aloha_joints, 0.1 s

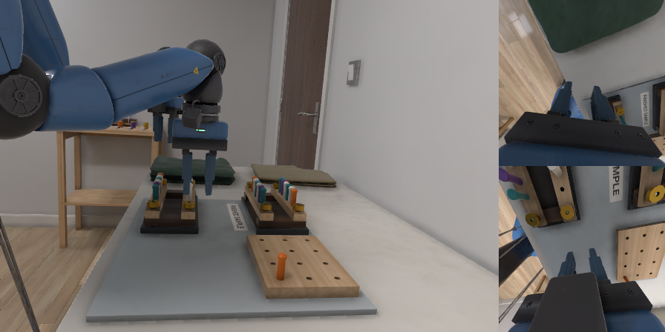R joints -29 8 101 0 -109 -44, 429 -18 903, 0 1 -100, 96 -28 0, 29. L joints 29 16 98 0 -113 -166, 464 431 939, 0 0 -100, 68 -73 0, 38. Torso joints 745. Base. Camera 232 -641 1067, 43 89 -18, 90 -42 7
[0.511, 0.275, 1.703, -0.002, -1.980, -2.899, 0.40, -0.513, 0.144, 1.766, 0.006, -1.907, -0.772, 0.30, 0.745, 0.000, 0.000, 0.000]

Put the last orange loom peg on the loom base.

[0.510, 0.275, 1.703, -0.003, -1.980, -2.898, 0.40, -0.366, 0.130, 1.782, 0.000, -1.911, -0.921, 0.30, 0.745, 0.000, 0.000, 0.000]
